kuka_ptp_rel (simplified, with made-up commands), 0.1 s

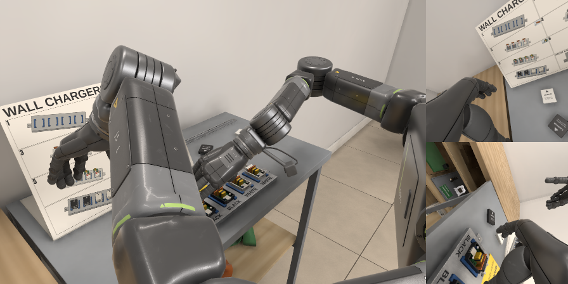R joints 102 32 -98 119 47 -48 21, 486 22 65, 52 -2 -85, 23 97 12, 96, tips 15 -12 123, 24 106 124, 6 106 125, -10 40 66, -22 39 60. L joints 115 50 -85 97 76 -82 48, 567 239 208, 0 0 -100, -100 0 0, 96, tips 15 12 123, 21 -106 124, 4 -106 125, -13 -107 122, -28 -104 102. Torso joints 209. Base. Camera 232 551 525, 35 -80 -48, -91 -42 3

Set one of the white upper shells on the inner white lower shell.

R: PTP_REL {A1 0.59, A2 -1.77, A3 0.12, A4 -3.40, A5 3.41, A6 0.99, A7 -1.40}
R: GRIP(92.7)
R: SET_thumb({thumb_x 0.0, thumb_y 9.3, thumb_z 0.6})
R: SET_index({index_x -0.1, index_y -8.9, index_z 1.0})
R: SET_middle({middle_x 0.2, middle_y -5.2, middle_z -0.1})
